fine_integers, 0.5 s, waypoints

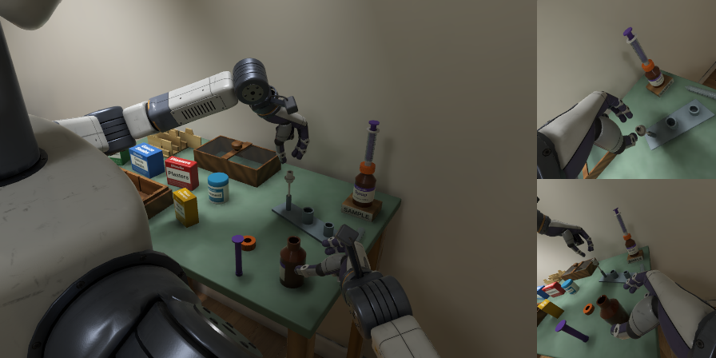R 486 -17 91, -4 87 -50, 100 5 0, 71, tips 15 4 125, 24 90 126, 6 90 125, -10 40 66, -21 39 60. L 657 210 164, 0 0 -100, -100 8 0, 28, tips 15 -25 124, 24 -68 126, 6 -68 125, -10 -41 66, -21 -39 60. Base. Camera -4 -377 608, 61 61 -50, 71 -70 1
48603,-1675,9074,-15335,-16129,-8911,7134,1492,352,12461,2367,8995,12556,599,8976,12533,-1010,4025,6597,-2140,3891,5985,65681,21049,16371,-21291,23064,-20,2780,1507,-2536,12429,2371,-6804,12560,648,-6827,12531,-1000,-4067,6618,-2099,-3935,5986,0,0,0

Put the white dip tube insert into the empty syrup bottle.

48535,-882,8277,-15127,-15816,-9129,7112,1510,373,12458,2364,9013,12555,599,8994,12535,-1015,4031,6577,-2113,3892,6003,65633,21072,16008,-21294,23056,-41,2898,1515,-2452,12443,2385,-6845,12570,649,-6863,12544,-1008,-4102,6618,-2148,-3937,6008,6,4,0
